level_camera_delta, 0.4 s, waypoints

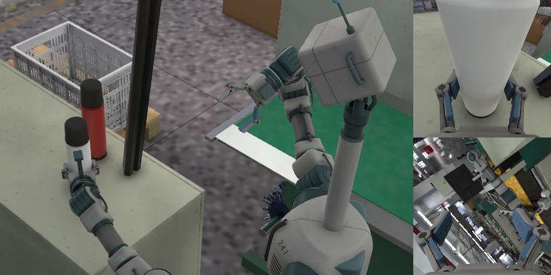R 106 1084 1414, -74 47 -48, 61 78 -16, 96. L -309 1344 1489, -22 26 94, 97 0 23, 65. Base. Camera 1417, 3 63 77, 100 -4 0

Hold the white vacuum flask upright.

R468476458509503479500 L531478472500504500490 B500500500
